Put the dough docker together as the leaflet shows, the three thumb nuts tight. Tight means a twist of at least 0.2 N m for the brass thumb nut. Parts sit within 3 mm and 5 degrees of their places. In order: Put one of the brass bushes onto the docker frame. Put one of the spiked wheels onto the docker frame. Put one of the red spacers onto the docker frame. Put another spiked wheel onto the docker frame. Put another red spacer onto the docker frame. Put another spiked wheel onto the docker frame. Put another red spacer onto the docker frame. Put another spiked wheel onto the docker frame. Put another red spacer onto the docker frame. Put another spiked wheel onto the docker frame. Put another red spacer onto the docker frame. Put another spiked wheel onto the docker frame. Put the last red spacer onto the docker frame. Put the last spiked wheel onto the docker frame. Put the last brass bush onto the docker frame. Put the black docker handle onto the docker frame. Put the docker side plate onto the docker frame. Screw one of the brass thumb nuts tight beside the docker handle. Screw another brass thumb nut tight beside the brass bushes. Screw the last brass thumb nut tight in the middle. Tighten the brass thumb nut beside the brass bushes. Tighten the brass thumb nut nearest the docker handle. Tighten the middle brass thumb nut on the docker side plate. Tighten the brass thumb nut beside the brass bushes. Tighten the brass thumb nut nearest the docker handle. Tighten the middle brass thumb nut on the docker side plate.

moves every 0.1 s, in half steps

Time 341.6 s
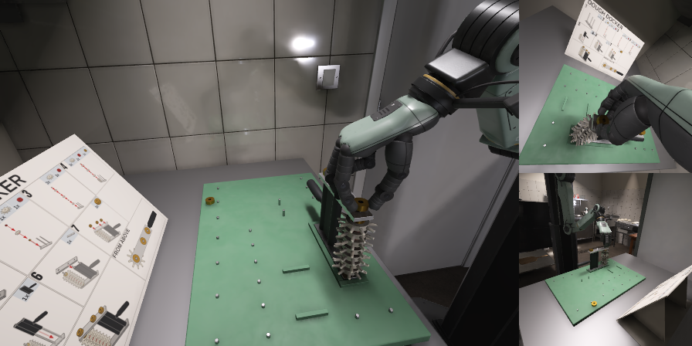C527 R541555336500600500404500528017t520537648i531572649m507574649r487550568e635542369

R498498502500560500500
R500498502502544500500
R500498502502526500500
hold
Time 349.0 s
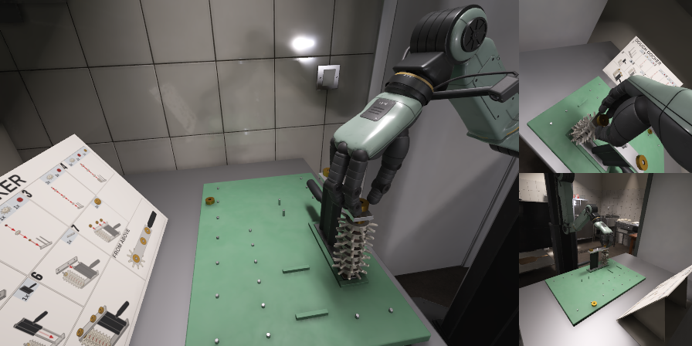C527 R542555336500600501410500457027t519533648i531579650m508580650r487549577e638542371

R498500502498428500500i500501500r500500503
R500500502500428500500r500500502
R500500500500426500500
R498500500500428498500
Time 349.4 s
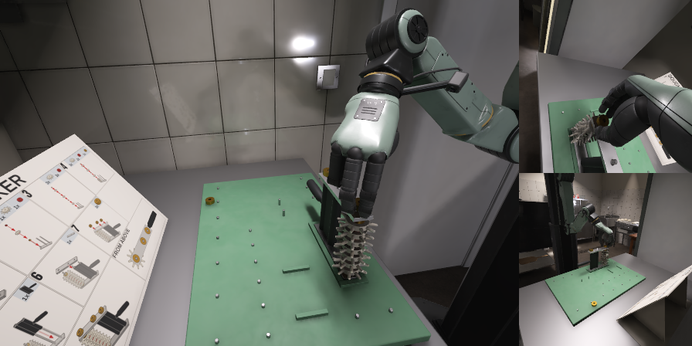C527 R542555336499600500447500415028t519533648i531580650m508580650r487549580e627542371

R498500502500442498500
R500500502500458498500
R500500500500476498500
hold
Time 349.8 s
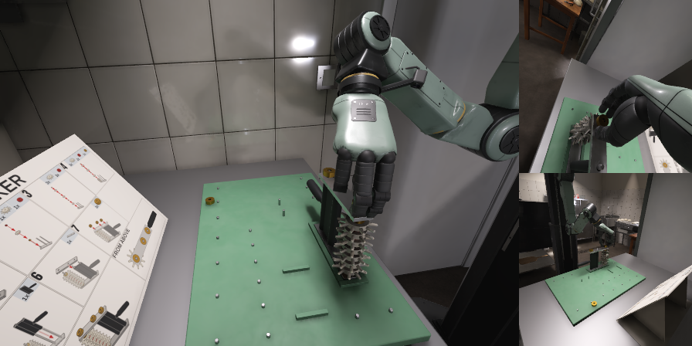C527 R541555336500600500478500402028t519533648i531580650m508580650r487549580e618540371

hold
hold
R500500500t500501500i500499500m500498499
Rt500504500i500496500m500494499
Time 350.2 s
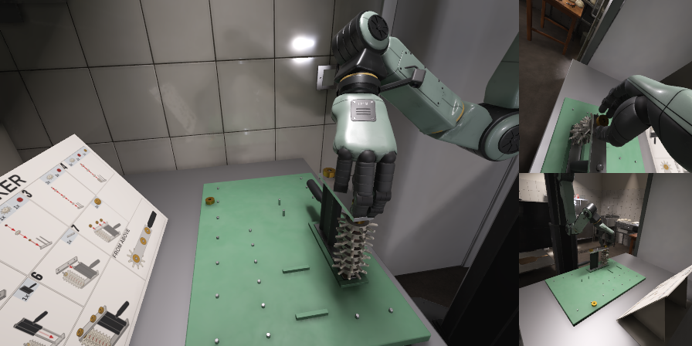C527 R541555336500600500478500402026t519533648i531579650m508578650r487549580e617540371

R500500500500502500500t500504500
Rt500504500i500495500m500495500
R502500500500504500500t500499500i500495500m500501500
R500500500500508500500i500495500m500501500
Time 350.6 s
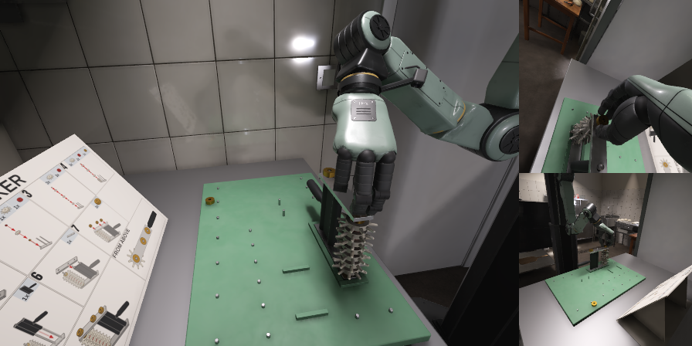C527 R541555336500600500475500403021t519534649i531574650m508575650r487549580e618540371

R500500500500518500500t501503499i500500499m500498499
R500500500500528500500t501509498i499499499m500495499r500500498
R502500500500544500500t501508498m500496499r500500496
R502500500500558500500t501508498i499498499
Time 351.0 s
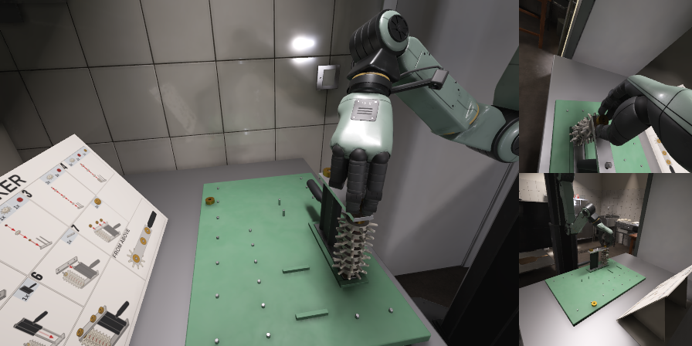C527 R541555336501600500450500413019t519536648i530574650m509574650r487549577e624541371

R502500500500564502500t502509498i500497499m499496498r500500496
R502500500502564502500t502509498i500496499m499495498r500500497
R500500500502564500500t502511498i500495499r500500497
R500500500500564500500t502512497i499495499m500494498r500501497
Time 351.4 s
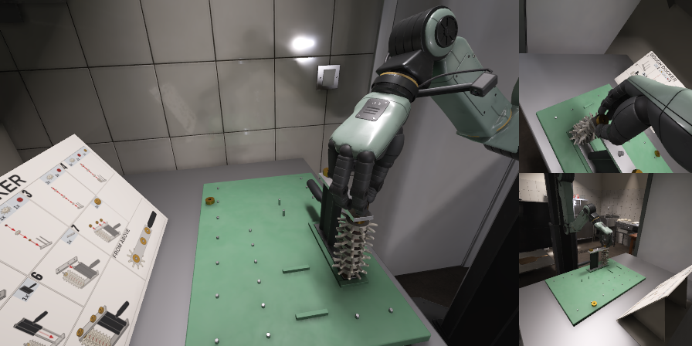C527 R542555336501600500416501446018t519537648i531574650m508574650r487549573e635542371

R500500500500564502500r500501497
R502500500500564502500r500501497
R500500500500564500500i499494498r500501497
R500500500500564500500
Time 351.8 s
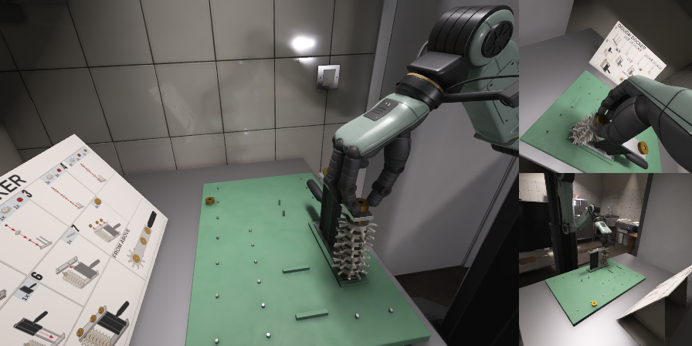C527 R542555336500600499400500493018t519537648i531574650m508575650r487550569e639542372

R500500500502564500500
R500500500502564500500r500501499
R500500500500564500500
R500500500500562500500
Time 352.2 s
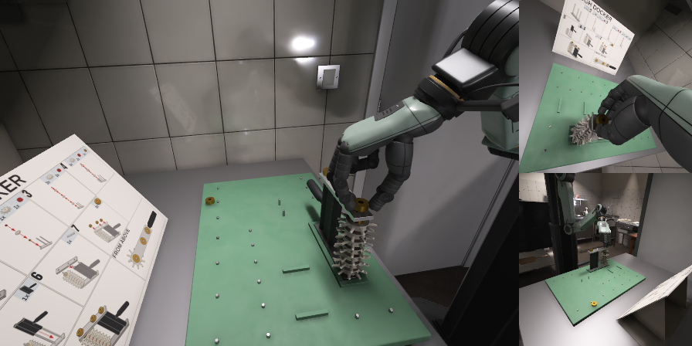C527 R542555336500600500406500535018t519537648i531574650m508574650r487551568e634542369

R500500500500550500500
R500500500500536498500
R500500502500518498500
Rt501507498i499496499m500495498
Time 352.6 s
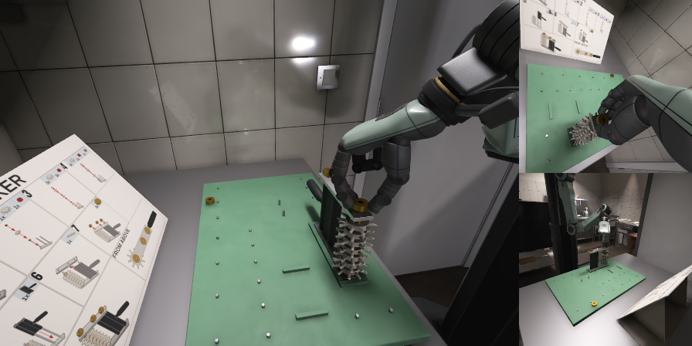C527 R541555336500600500420500560018t519537648i531574650m508574650r487551568e629542365

hold
R500500500500500500500
R500500500
Rt500506499i500497499m500497499
Rt500502500i500499500m500499500
Rt500499500i500501500m500501500
